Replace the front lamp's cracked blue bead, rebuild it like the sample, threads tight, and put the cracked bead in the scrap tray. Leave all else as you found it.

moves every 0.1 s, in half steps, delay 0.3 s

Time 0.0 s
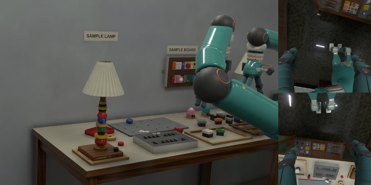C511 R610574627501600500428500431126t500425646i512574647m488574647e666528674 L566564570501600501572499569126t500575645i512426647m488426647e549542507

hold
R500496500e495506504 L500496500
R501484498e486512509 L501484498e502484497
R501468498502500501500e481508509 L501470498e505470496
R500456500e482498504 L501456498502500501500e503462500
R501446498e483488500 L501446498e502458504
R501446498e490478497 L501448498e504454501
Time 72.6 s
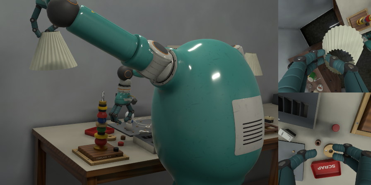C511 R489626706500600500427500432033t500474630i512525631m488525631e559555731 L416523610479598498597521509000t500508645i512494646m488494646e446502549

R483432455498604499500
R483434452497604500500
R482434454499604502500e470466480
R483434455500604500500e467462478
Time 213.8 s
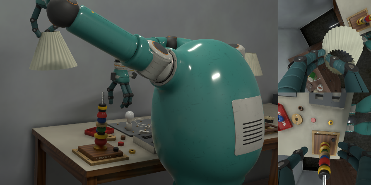C511 R486597667500600500566500425069t500450646i512537639m488537639e540536718 L416523610479598498597521509000t500509645i512494646m488494646e446503549

R524554505500504500500t500512487i500496500m500496500e514524511
R526554505500504500500t500511491m500498500
R526554505500506500500t500509495
R525556503500506500500t500501502i500499500
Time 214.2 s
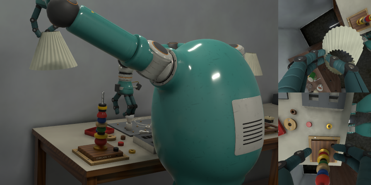C511 R491609668500600500562500422048t500462637i512527631m488527631e543543721 L417523610479598498597521509000t500509645i512494646m488494646e446503549

R524554505500506500500t500496503i500497499m500497499
R524554505500506500500t500500499i500500499m500499500
R524554505500506500500t500504497i500501500
R522554504500506500500i500501500m500501500
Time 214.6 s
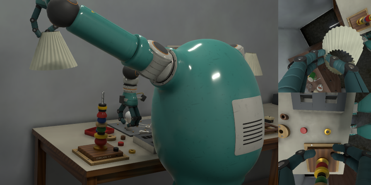C511 R496620669500600500560500420036t500472630i512525631m488525631e546549723 L417523610479598498597521509000t500509645i512494646m488494646e446502549

R518554503500504500500t500503499m500501500
R513554502
R507548500
R502538501
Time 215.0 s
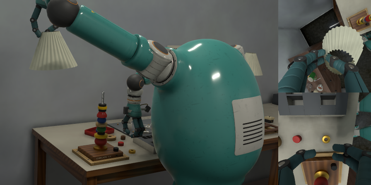C511 R502633670500600500556500417034t500473629i512525630m488524630e549556724 L417523610479598498597521509000t500509645i512494646m488494646e446502549

R500522503
hold
R500500500
hold
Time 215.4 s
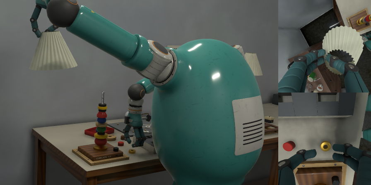C511 R503643670500600500556500417034t500474629i512525630m488525630e551562724 L416523610479598498597521509000t500509645i512494646m488494646e446502549

R501502498
R501512498
R500524497
R500528497
R500526500
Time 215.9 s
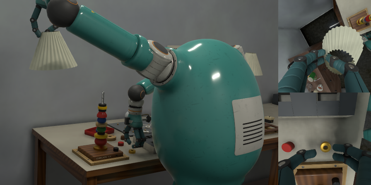C511 R503643670500600500556500417034t500474629i512525630m488525630e551563724 L416523610479598498597521509000t500509645i512494646m488494646e446502549

R500520500
R500514500
Lt500494498i500508496
R500502500
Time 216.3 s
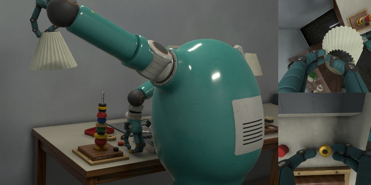C511 R504649670500600500556500417034t500474629i512525630m488525630e551566722 L416523610479598498597521509000t500509645i512494646m488494646e446502549

Rt500504500i500496500m500496500
Rt500505500i500495500m500495500
hold
R500500500t500503500i500495500m500495500 Lt500493497i500506497
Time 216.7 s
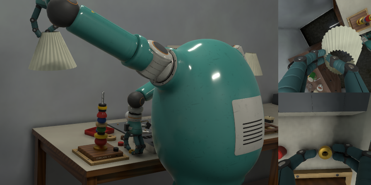C511 R503650670500600500556500417034t500474629i512525630m488525630e551567722 L417523610479598498597521509000t500509645i512495646m488494646e446502549

Rt500502500i500495500m500495500
Rt500499500m500498500
Rt500498500i500495500m500501500
Rt500501499i500500499m500499499
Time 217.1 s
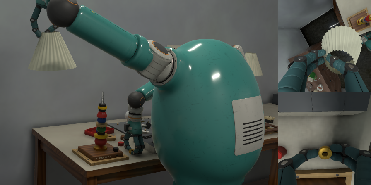C511 R503650670500600500556500417024t500478630i512519630m488520631e551567722 L416523610479598498597521509000t500509645i512495646m488494646e446502549

Rt500504498i500499499m500497499
Ri500501499m500497499
Rt500502499m500498499
Rt500502499i500499499
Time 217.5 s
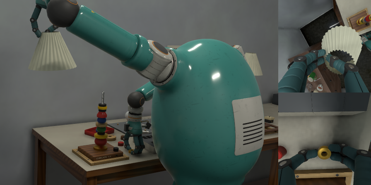C511 R503650670500600500556500417023t500477629i512517630m488519630e551567722 L416523610479598498597521509000t500509645i512495646m488494646e446502549

Rt500503499i500498499m500497499
hold
Rt500504499i500497500m500496499
R500498500
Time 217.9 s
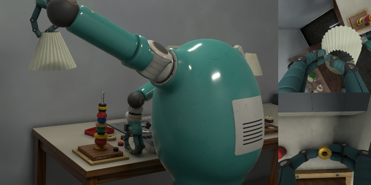C511 R503650670500600500556500417022t500478629i512518630m488518630e551567722 L416523610479598498597521509000t500509645i512495646m488494646e446502549

R500490500
R500476500t500504499i500496499
R500458500m500495498
R500444500
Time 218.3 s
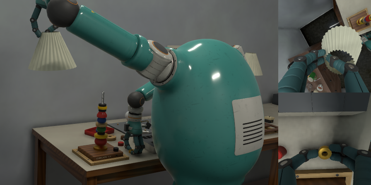C511 R504650670500600500556500417021t500479629i512517631m488518631e551567722 L416523610479598498597521509000t500509645i512495646m488494646e446502549

R497432498t500505498i500496498e493454510
R492426497500498500500m500495498
R492440497500482500500
R492456494500466500500
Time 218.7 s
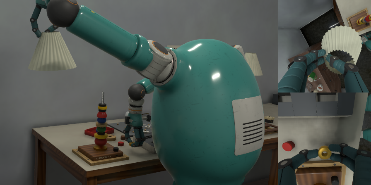C511 R503640670500600500556500417021t500479629i512517631m488518631e551563724 L417523610479598498597521509000t500509645i512495646m488494646e446502549

R489452494501458498500
R485438494501456498500
R482426491500450500500
R480422490500446500500
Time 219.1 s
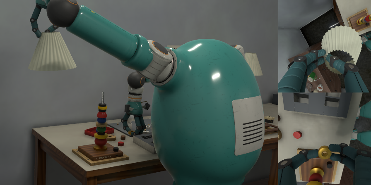C511 R502629669500600500566500425021t500479629i512517631m488518631e549553725 L416523610479598498597521509000t500509645i512495646m488494646e446502549

R480420490500446500500
R480420490500446500500
R479418492500444500500
R479418492501444498500 Li500505498
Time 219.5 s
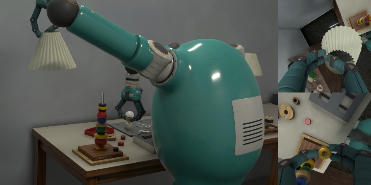C511 R498614667500600500589500454021t500479629i512517631m488518631e546543723 L416523610479598498597521509000t500509645i512495646m488494646e446502549

R480418490501446498500
R480422490500446500500e489454484
R483436492500446500500
R485450494500450500500
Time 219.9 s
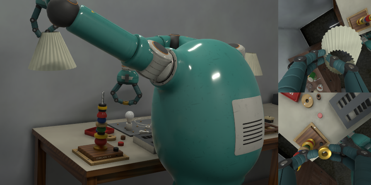C511 R493594665500600500600500498021t500479629i512517631m488518631e543533721 L417523610479598498597521509000t500509645i512495646m488494646e446502549

R479458492500462500500
R470460487502476501500
R448466476
R428474469500498500500
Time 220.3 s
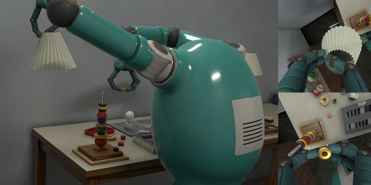C511 R489580664500600500594500535021t500479629i512517631m488518631e541526718 L417523610479598498597521509000t500509645i512495646m488494646e446503549

R425488467
R436500472
R462518484e479504467
R485532494e493510490
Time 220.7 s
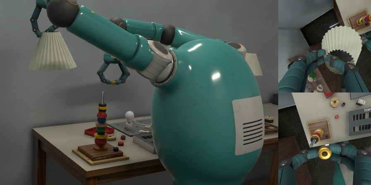C511 R476574658500600500591500542021t500479629i512517631m488518631e533523709 L417523610479598498597521509000t500509645i512495646m488494646e446503549

R496532499
R500524500
R500510500
hold
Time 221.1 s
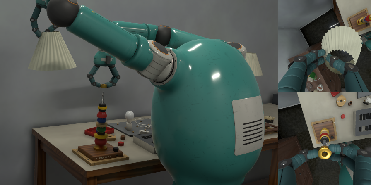C511 R469578655500600500591500542021t500479629i512517631m488518631e528524701 L417523610479598498597521509000t500509645i512495646m488494646e446502548

hold
hold
hold
R502502501
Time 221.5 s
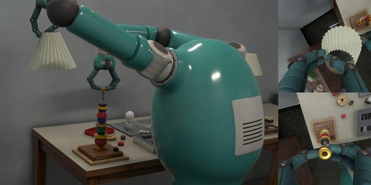C511 R469581655500600500591500542021t500479629i512517631m488518631e528525701 L416523610479598498597521509000t500509645i512495646m488494646e446502549

R503504500
R501504498
R500504500
R500506500
R500506500
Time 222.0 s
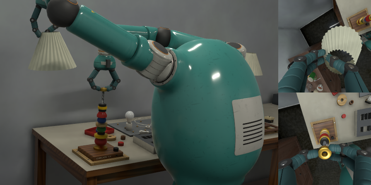C511 R470581655500600500591500542021t500479629i512517631m488518631e528526701 L416523610479598498597521509000t500509645i512495646m488494646e446502549

R500504500
R500504500
R500506500
R500506500
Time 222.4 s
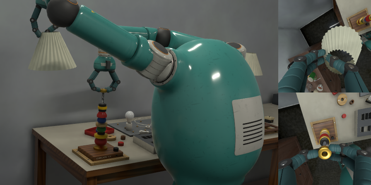C511 R470582655500600500591500542021t500479629i512517631m488518631e528526701 L416523610479598498597521509000t500509645i512495646m488494646e446502549

Lt500492496i500505498
hold
Rt500504499i500495497m500494497
hold
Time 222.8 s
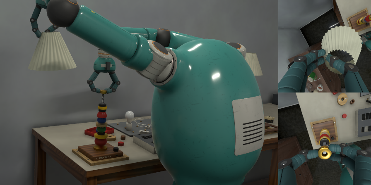C511 R470583655500600500591500542021t500479629i512517631m488518631e528527701 L416523610479598498597521509000t500509645i512495646m488494646e446502549

R500502500t500506498m500493496
R500512500t500511495i500491495m500490495
R500524500t500515492i500488493m500487492
R500532500
